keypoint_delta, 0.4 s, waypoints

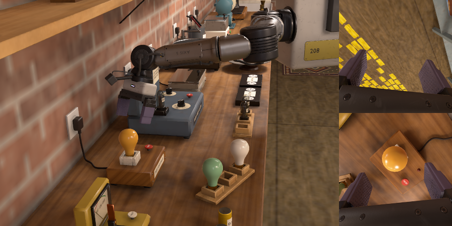R -127 477 1226, -26 93 -26, -71 0 70, 94. L 650 390 1157, -6 100 -3, -59 -1 81, 94. Camera 679, -2 36 93, 100 4 0

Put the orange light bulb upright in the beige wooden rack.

R488544486494499506506499495 L500500500
